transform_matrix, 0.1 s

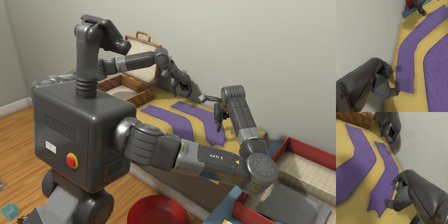R 522 -233 66, 0 0 -100, 81 59 0, 29, tips 15 16 124, 16 77 125, 6 43 74, -10 40 66, -22 39 60. L 649 29 67, 12 8 -99, -58 81 0, 29, tips 15 -16 124, 16 -77 125, 6 -43 74, -10 -40 67, -22 -39 60. Base. Camera -426 -638 733, 70 49 -52, 59 -81 3
right matrix: -0.586 0.811 -0.003 0.522 0.811 0.586 0.004 -0.233 0.005 0.000 -1.000 0.066; gripper: 0.029; thumb: 0.015 0.016 0.124; index: 0.016 0.077 0.125; middle: 0.006 0.043 0.074; ring: -0.010 0.040 0.066; little: -0.022 0.039 0.060
left matrix: -0.806 -0.581 0.116 0.649 -0.575 0.814 0.085 0.029 -0.143 0.002 -0.990 0.067; gripper: 0.029; thumb: 0.015 -0.016 0.124; index: 0.016 -0.077 0.125; middle: 0.006 -0.043 0.074; ring: -0.010 -0.040 0.067; little: -0.022 -0.039 0.060
base: 0.000 0.000 0.000

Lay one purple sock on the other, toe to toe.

right matrix: -0.586 0.810 -0.003 0.522 0.810 0.586 0.005 -0.233 0.005 0.000 -1.000 0.064; ring: -0.010 0.040 0.065; little: -0.021 0.039 0.060
left matrix: -0.806 -0.581 0.115 0.649 -0.575 0.814 0.085 0.029 -0.143 0.002 -0.990 0.065; little: -0.021 -0.039 0.060
